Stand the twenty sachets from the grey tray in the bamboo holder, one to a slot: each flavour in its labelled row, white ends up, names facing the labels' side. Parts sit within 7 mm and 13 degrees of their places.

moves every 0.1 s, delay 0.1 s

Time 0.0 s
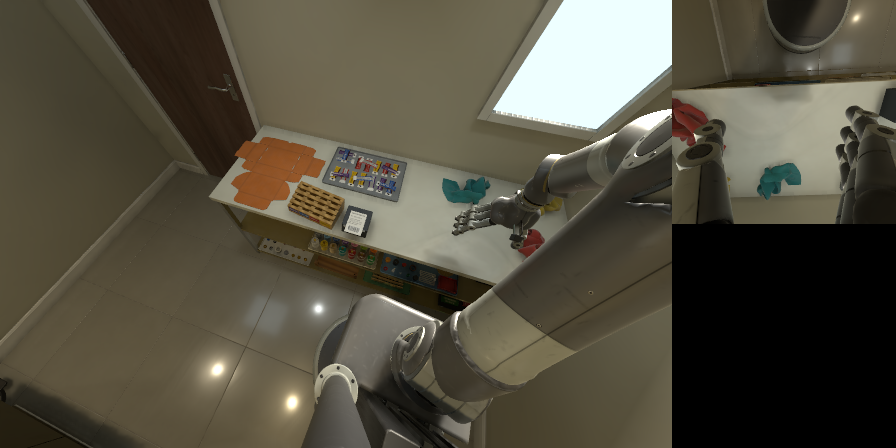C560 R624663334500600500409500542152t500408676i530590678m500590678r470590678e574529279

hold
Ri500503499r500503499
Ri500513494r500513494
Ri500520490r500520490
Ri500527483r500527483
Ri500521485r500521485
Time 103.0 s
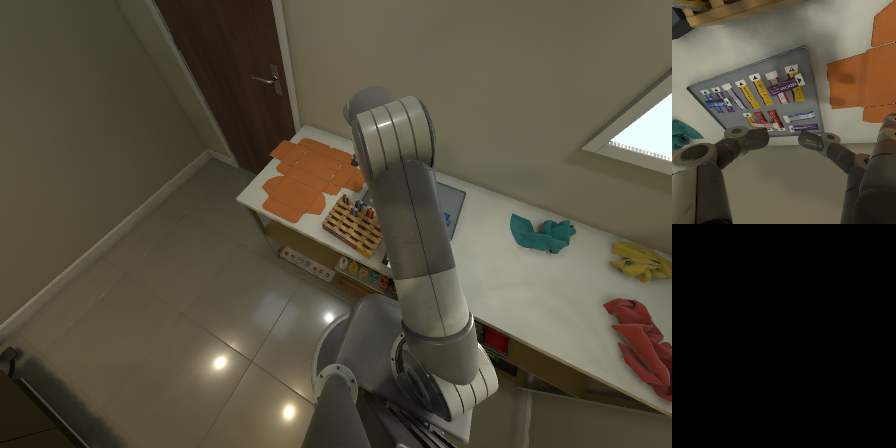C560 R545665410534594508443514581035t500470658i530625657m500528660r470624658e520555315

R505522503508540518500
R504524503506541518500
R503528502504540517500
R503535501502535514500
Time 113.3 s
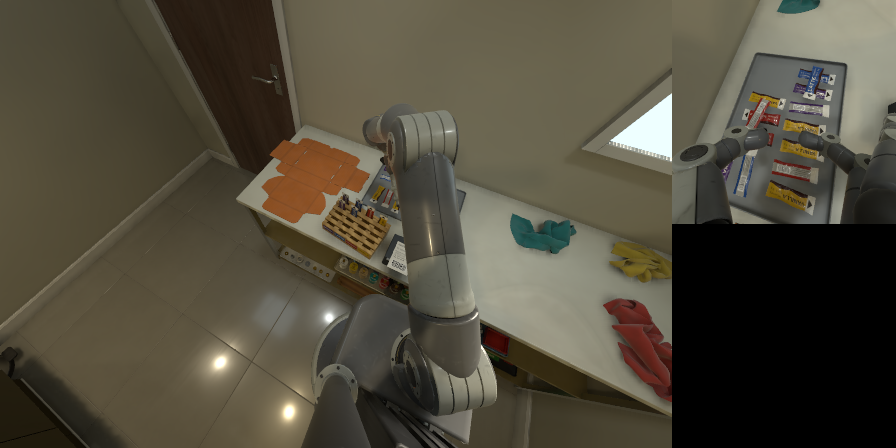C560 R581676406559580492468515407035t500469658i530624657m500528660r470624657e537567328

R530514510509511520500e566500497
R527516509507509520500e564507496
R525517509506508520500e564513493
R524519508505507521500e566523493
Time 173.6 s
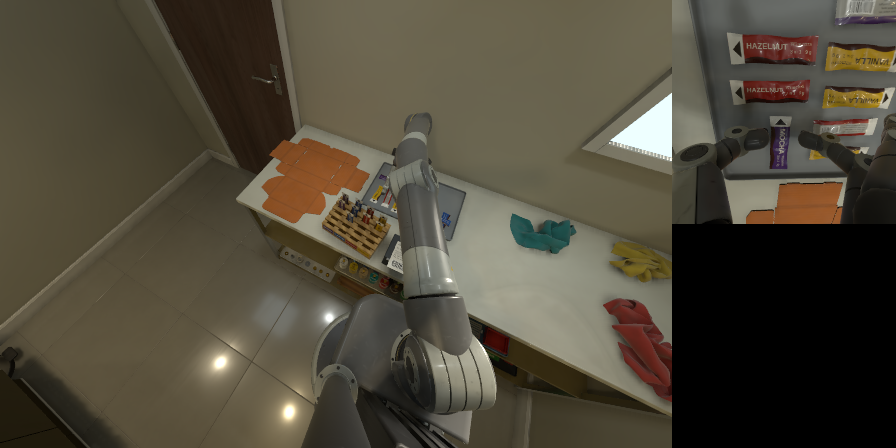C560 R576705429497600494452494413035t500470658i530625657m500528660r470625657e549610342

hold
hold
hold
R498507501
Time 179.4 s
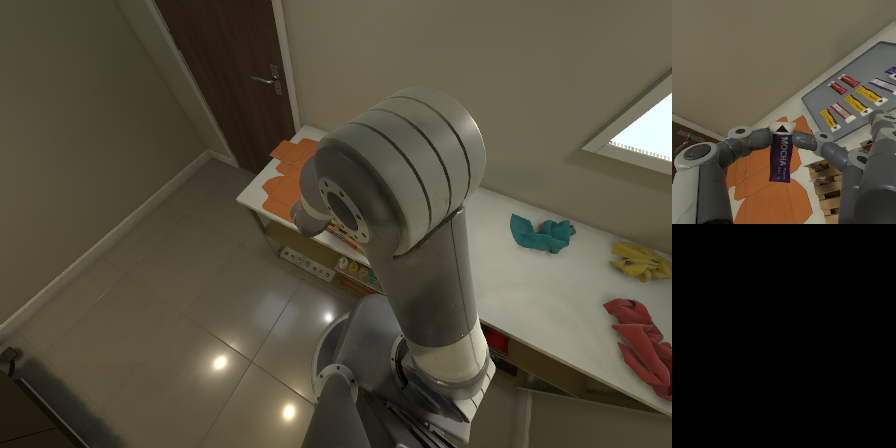C560 R512645380544534583561557445023t500474658i530613666m500520660r470613666e511533282

R468521476497497461500
R471528479494498461500
R475538482492499463500
R483542492492502470500
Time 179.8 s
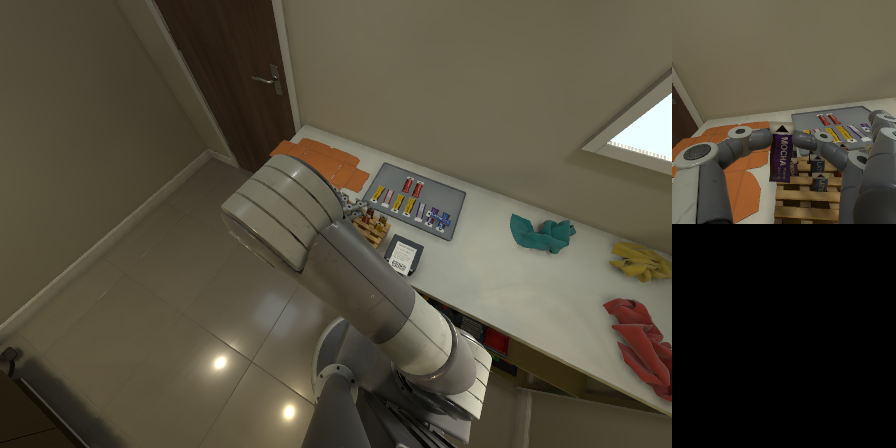C560 R499655370553511584584508446023t500474658i530613666m500520659r470613666e486551284

R498540508495506481500
R511532520498507491500
R516521522e499525522
R513511517e505511517
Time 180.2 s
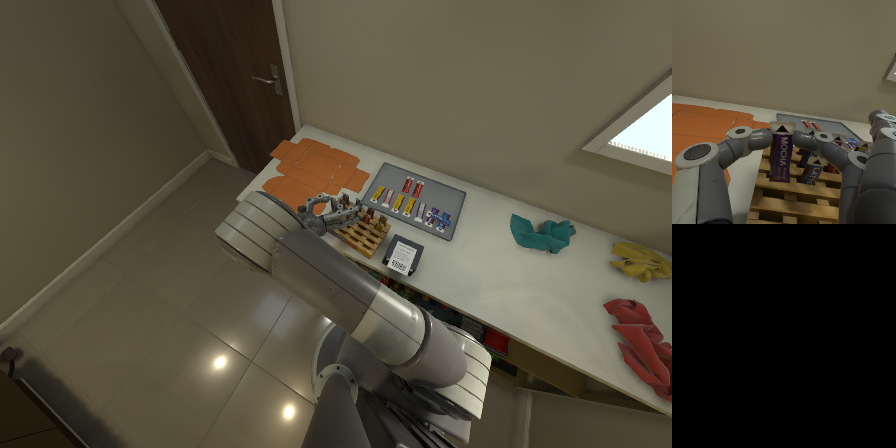C560 R499670374561502579578483440023t500474658i530613666m500520659r470613666e472574290

R506504508
hold
R500499500500500500500
hold
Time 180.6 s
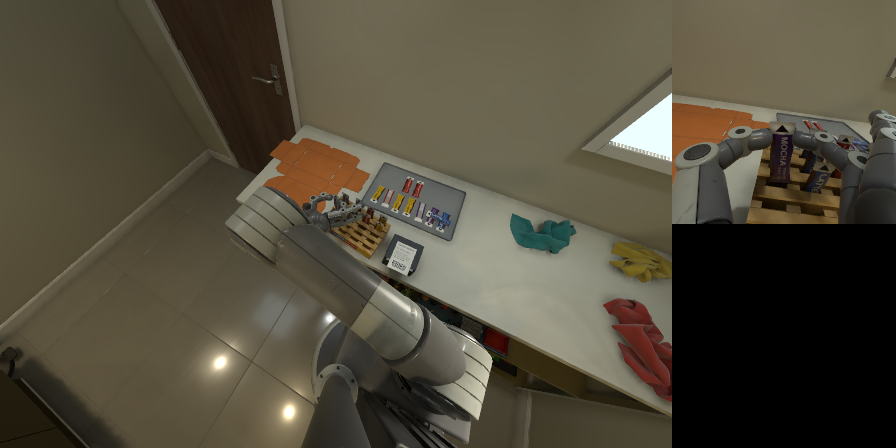C560 R501672378561502579578483440023t500474658i530613666m500520659r470613666e473577295

hold
hold
R501503500501499500500
R501507501
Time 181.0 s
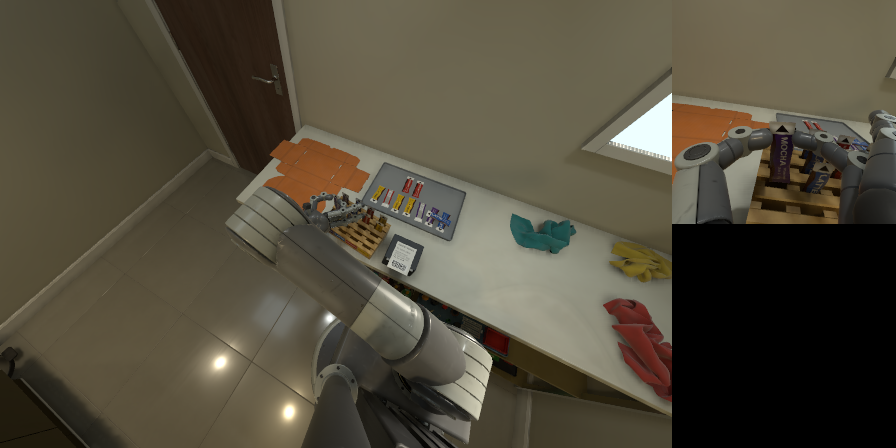C560 R501672378561502579578484440023t500474658i530613666m500520659r470613666e473577295

R498508502
R496507503
R499507500502500503500
R504508497504500506500
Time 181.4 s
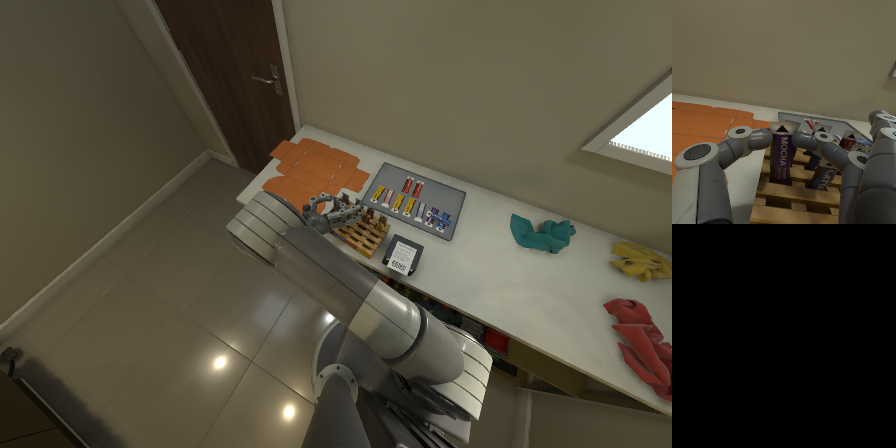C560 R501676379560501580579486440023t500474658i530613666m500520660r470613666e472581295

R506512494506500507500
R507515493506500507500
R505514495504500505500
R503512497
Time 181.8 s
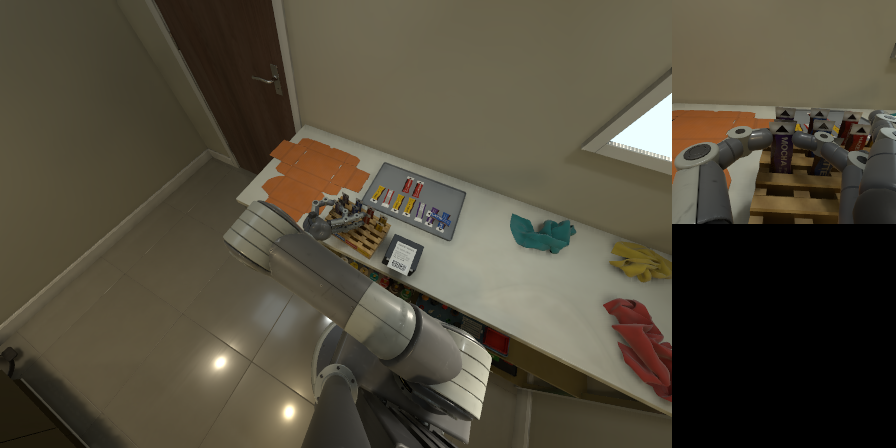C560 R503682376560500580580498440023t500474658i530613666m500520660r470613666e469587294

R501507499500500501500
hold
hold
Rm500499500
R499500498
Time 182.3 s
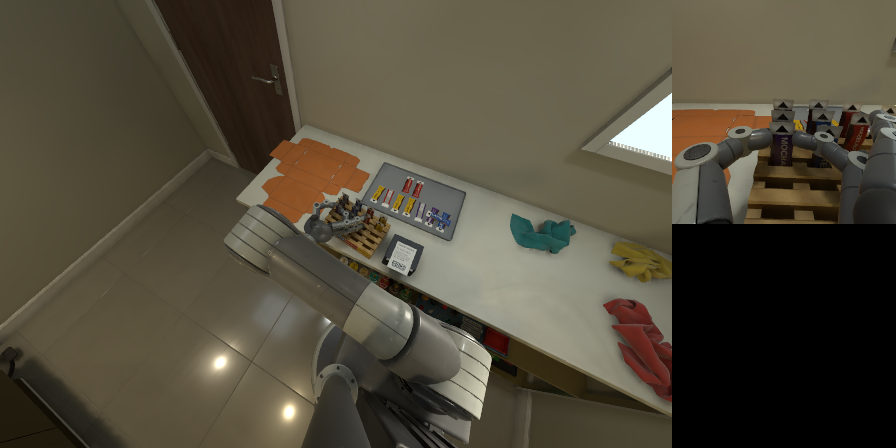C560 R504684376560501580580499440023t500474658i530613666m500520660r470613666e468588294

R497499495t500499500m500501500
R495496492t500497500m500502500
R497484491498499499500t500496500m500504500
R501473492494497497500t500495500i500501499m500506500r500501499
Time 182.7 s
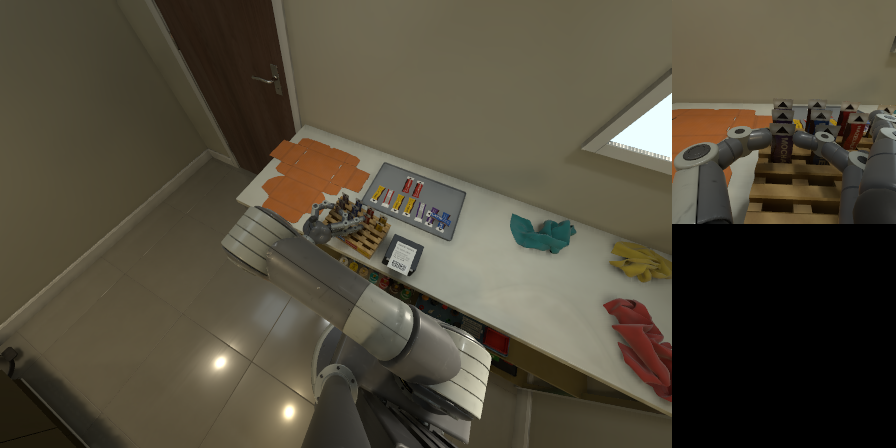C560 R502682373560501580580499440026t500472658i530613666m500522660r470613666e468584292

R509468498486495496500t500498500i500506495r500506495e521449493
R516469504479493494500i500509493m500504500r500509493e530439490
R519472508476491493500r500509493e538439490
R520478508475489494500i500505496e548441496
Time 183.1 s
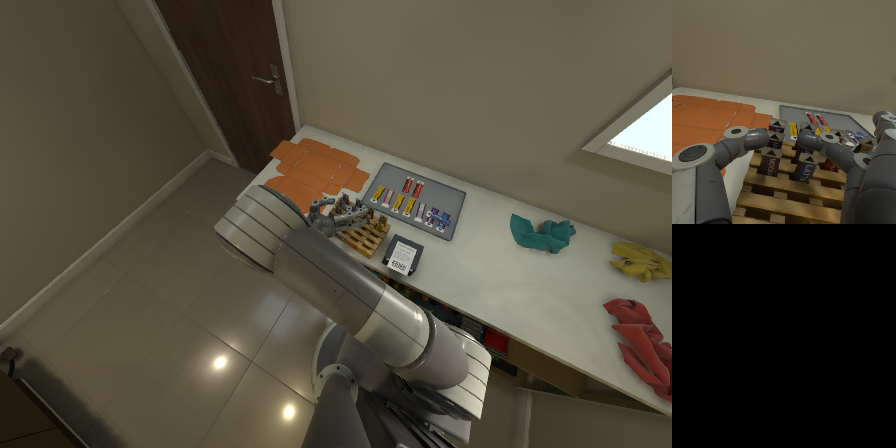C560 R506669374553517583584479451035t500469658i530620661m500527660r470620661e481560288

R522481510475488494500i500504497r500503497
R525483512475485494500
R528484513475483493500
R530487513476480492500r500501499
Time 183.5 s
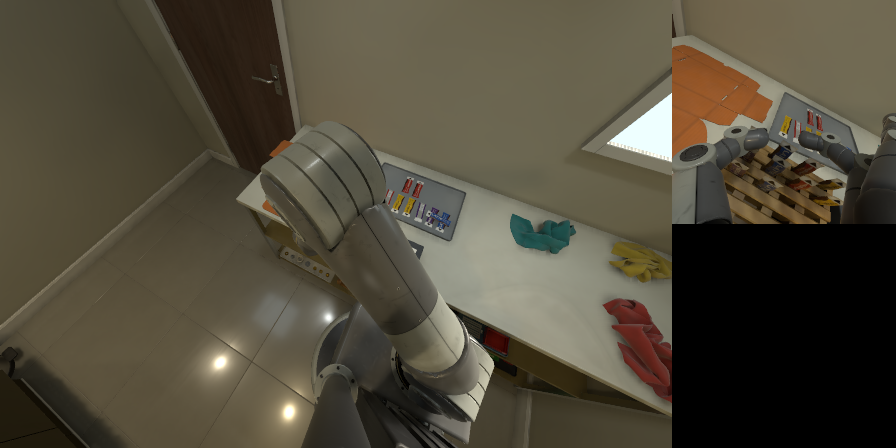C560 R516662378539544581588457482035t500469658i530625657m500528660r470624657e507538287

R531490515477477490500
R532493516479475488500
R532494517481472486500
R532497516482470485500
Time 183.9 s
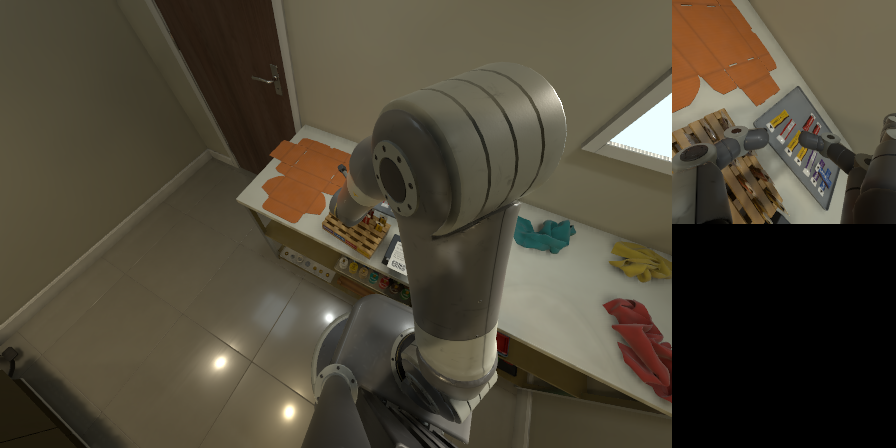C560 R528659384523564574580445523035t500469658i530625657m500528660r470624657e524530284

R530500515483469485500
R528502515485469485500
R528504514486469484500
R525508512486468484500
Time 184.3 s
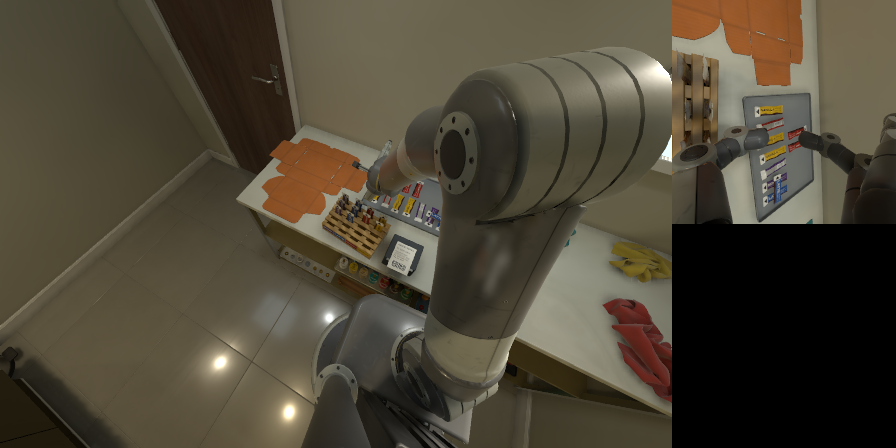C560 R541659390507578562544442568035t500469658i530625657m500528660r470624657e535528285

R521511511487468486500
R518514510487469487500
R515517509486468487500
R511520508486466488500
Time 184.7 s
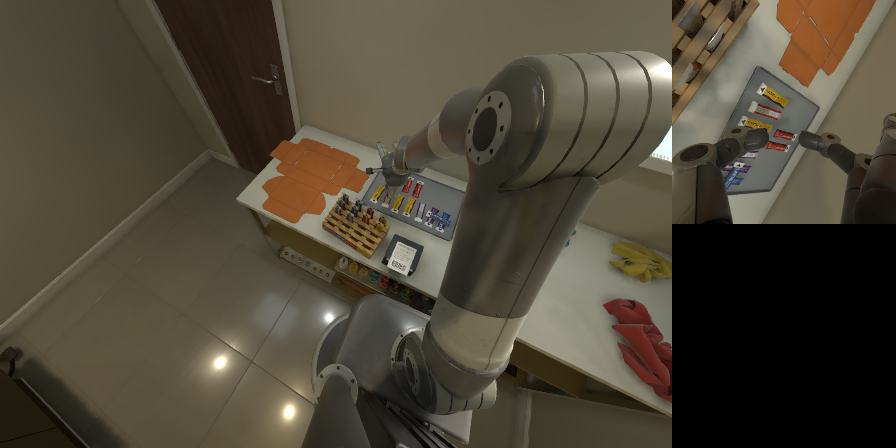C560 R551664395500589546491454589035t500469658i530625657m500528660r470624657e546532294

R509521507486466489500
R507522505486466490500
R504524504485465491500e508527531
R503530504485466493500e506532533
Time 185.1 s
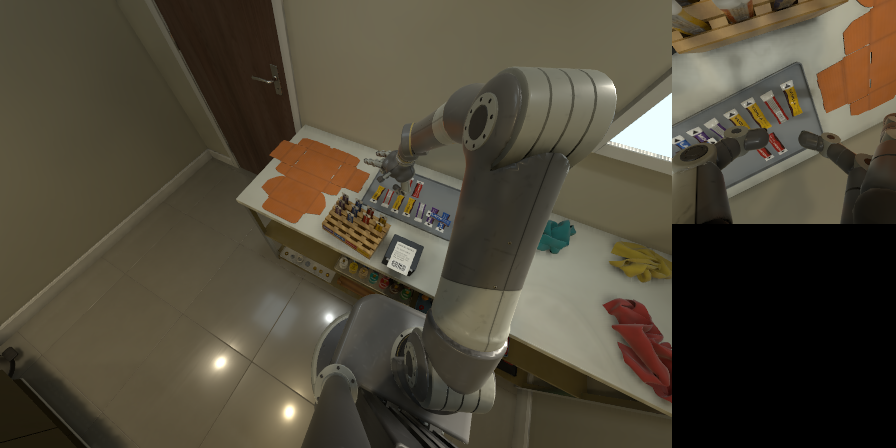C560 R555673397497597524439480577035t500469658i530625657m500528660r470624657e553541307

R503538504486470495500e505537535
R503543503489479497500
R502546502494490498500
R500542500
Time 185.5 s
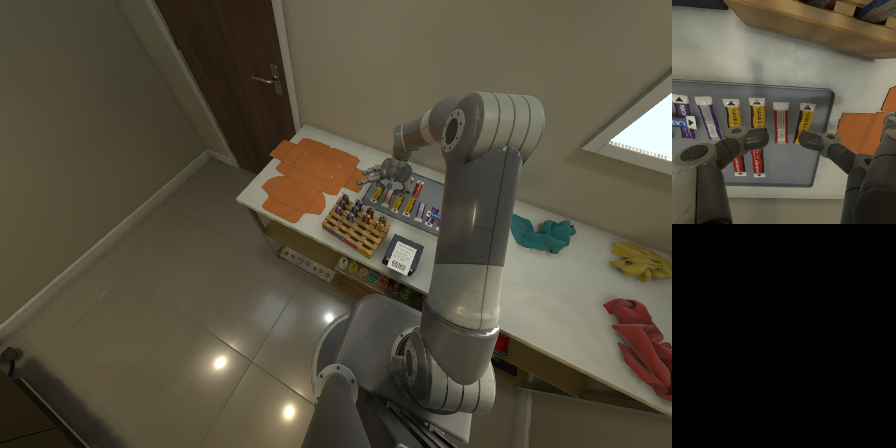C560 R557689398500600501411499545035t500469658i530625657m500528660r470624657e555556321

R499533499
R500521500
R500510500
hold
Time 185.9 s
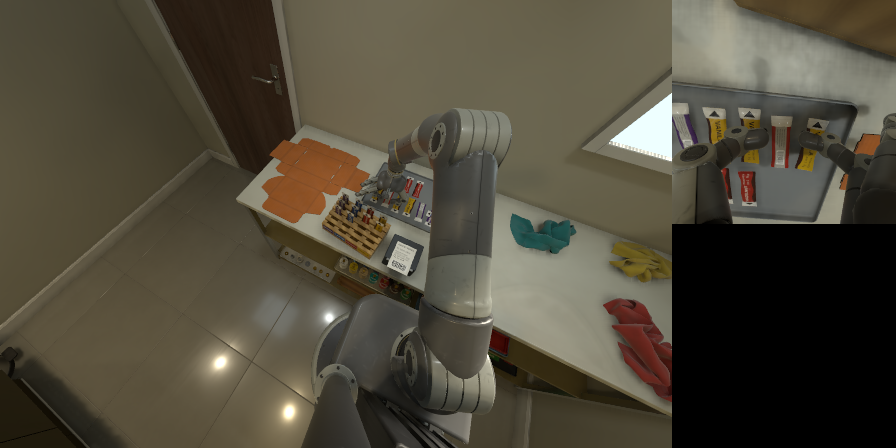C560 R557705398501600500410501543035t500469658i530625657m500528660r470624657e556566328

hold
hold
hold
R501507500
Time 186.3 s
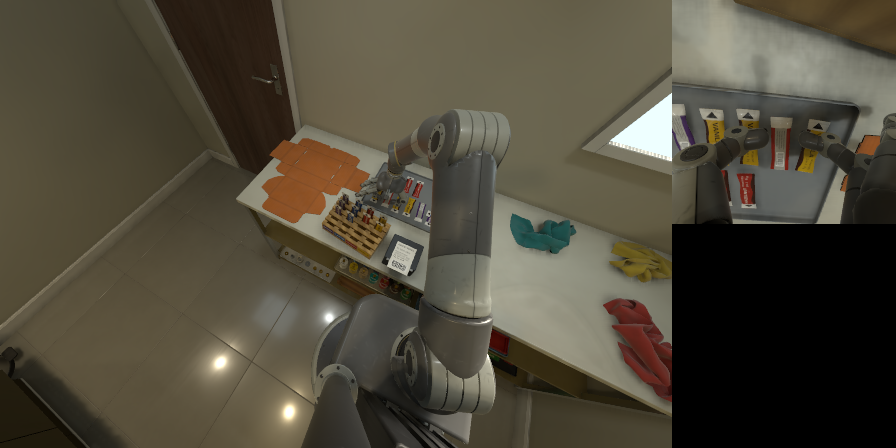C560 R557705398501600500410500543035t500469658i530625657m500528660r470624657e556566328

R501514501500500501500
R500516501
R500513500
R499508499
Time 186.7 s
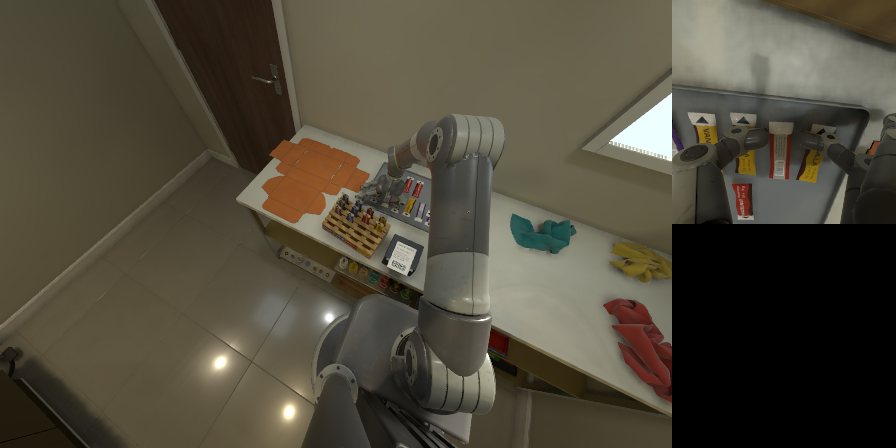C560 R557711398500600500410500543035t500470658i530625657m500528660r470624657e556570330

R500502500
hold
hold
R499502500t500503500m500497500
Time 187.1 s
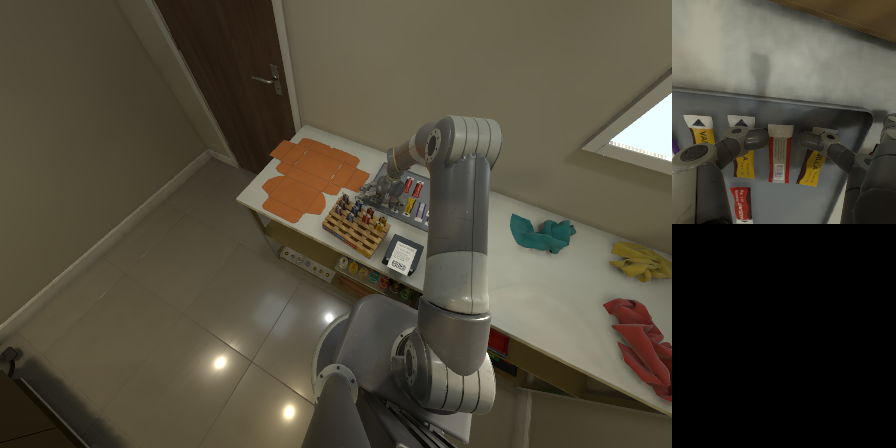C560 R557711399500600500410500543035t500470658i530625657m500528660r470624657e556570331

Rt500505500m500495500
R498502501
R498502501m500495500
Rt500503500m500496500
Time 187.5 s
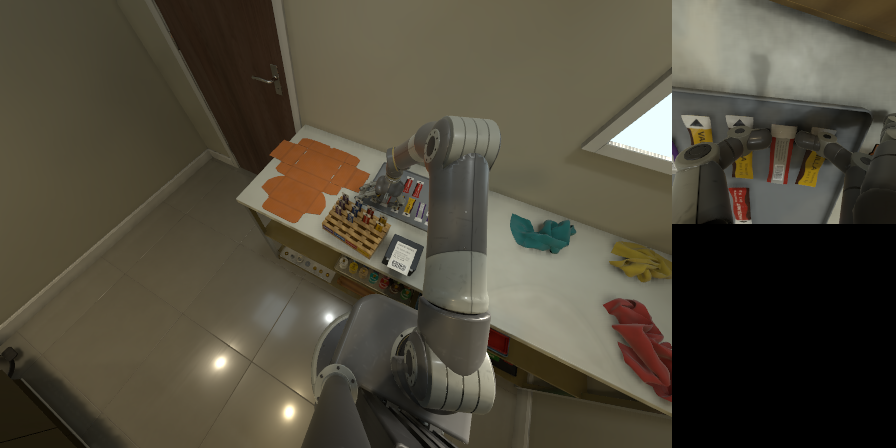C560 R556712399500600500410500543026t500474658i530625657m500523660r470624657e556571331

R500502500t500498500m500500501
R500502500t500500499i500497503m500499499r500498502
Ri500494505r500497503
Rt500501500m500498500r500496504
